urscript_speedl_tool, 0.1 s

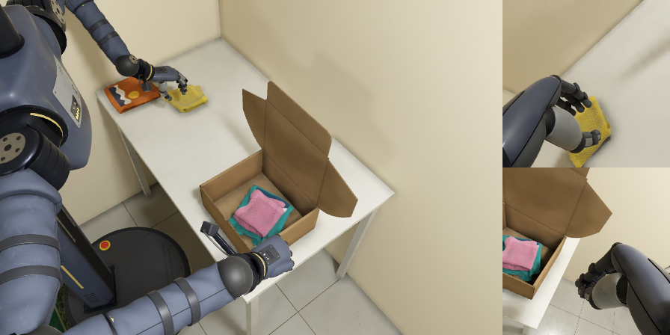R 32 849 367, -5 97 22, 81 -9 58, 0, tips 13 41 124, 22 49 125, 4 51 125, -13 51 121, -28 53 109. L -274 1027 1070, 13 99 7, -86 15 -49, 38, tips 15 -21 125, 21 -73 125, 4 -73 126, -13 -73 121, -28 -76 109. Base. Camera 1933, 0 81 59, 100 0 0

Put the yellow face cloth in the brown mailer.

speedl(in_tool([0.000, 0.000, 0.000, 0.00, 0.00, 0.00]), a=5) # right
rq_move(255) # right
set_thumb([0.000, 0.000, 0.000]) # right
set_index([0.000, 0.000, 0.000]) # right
set_middle([0.000, 0.000, 0.000]) # right
set_ring([0.000, 0.000, 0.000]) # right
set_little([0.000, 0.000, 0.000]) # right
speedl(in_tool([-0.122, 0.008, 0.060, 0.02, -0.07, -0.37]), a=5) # left
rq_move(155) # left
set_thumb([0.000, 0.000, 0.000]) # left
set_index([0.000, 0.000, 0.000]) # left
set_middle([0.000, 0.000, 0.000]) # left
set_ring([0.000, 0.000, 0.000]) # left
set_little([0.000, 0.000, 0.000]) # left
set_base([0.000, 0.000, 0.00])
